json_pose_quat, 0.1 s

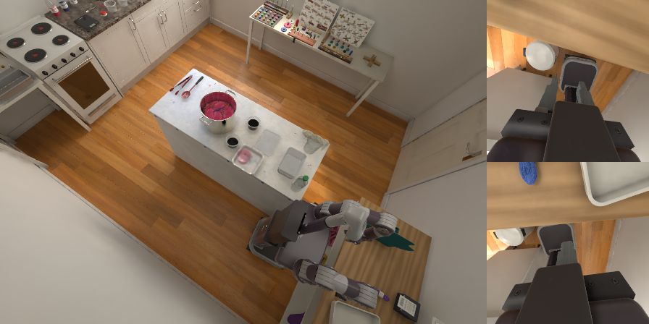R 342 -173 129, 0 0 -100, 1 -100 0, 0. L 339 179 131, 0 0 -100, 1 -100 0, 38. Base. Camera -397 -306 1635, -12 39 -91, 88 46 8
{"right": {"position": [0.342, -0.173, 0.129], "rotation": [0.001, -1.000, -0.005, -0.001], "gripper": 0.000}, "left": {"position": [0.339, 0.179, 0.131], "rotation": [0.002, 1.000, 0.003, 0.002], "gripper": 0.038}, "base": [0.000, 0.000, 0.000]}

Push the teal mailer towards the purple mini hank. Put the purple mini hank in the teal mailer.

{"right": {"position": [0.341, -0.173, 0.129]}, "left": {"position": [0.338, 0.179, 0.132], "rotation": [0.001, 1.000, 0.003, 0.002]}, "base": [0.029, 0.006, 0.008]}
